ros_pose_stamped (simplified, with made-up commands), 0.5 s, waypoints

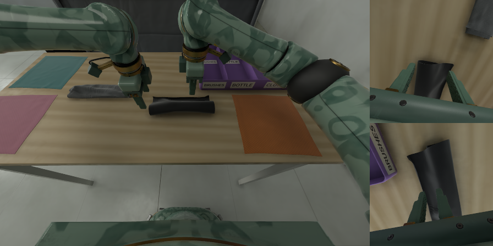R 571 -27 86, 3 2 -100, -100 1 -3, 20. L 531 141 84, 12 0 -99, 99 0 12, 63. Base. Head 0 57. Camera 219 0 402, 54 0 -84, 0 -100 0
right_pose: {position: {x: 0.5714, y: -0.0269, z: 0.0863}, orientation: {x: -0.703, y: 0.711, z: -0.004, w: 0.015}}
right_gripper: {position: 0.0203}
left_pose: {position: {x: 0.5311, y: 0.1413, z: 0.0843}, orientation: {x: 0.706, y: 0.706, z: 0.041, w: 0.042}}
left_gripper: {position: 0.0628}
base: {forward: 0.0000, left: 0.0000, turn_left: 0.000}
head: {pan: -0.002, tilt: 0.999}

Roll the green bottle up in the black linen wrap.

right_pose: {position: {x: 0.5571, y: -0.0042, z: 0.0744}, orientation: {x: -0.703, y: 0.711, z: 0.006, w: 0.006}}
left_pose: {position: {x: 0.4858, y: 0.1635, z: 0.0758}, orientation: {x: 0.706, y: 0.706, z: 0.039, w: 0.039}}
left_gripper: {position: 0.0748}
base: {forward: -0.0001, left: 0.0000, turn_left: 0.000}
head: {pan: -0.005, tilt: 0.998}
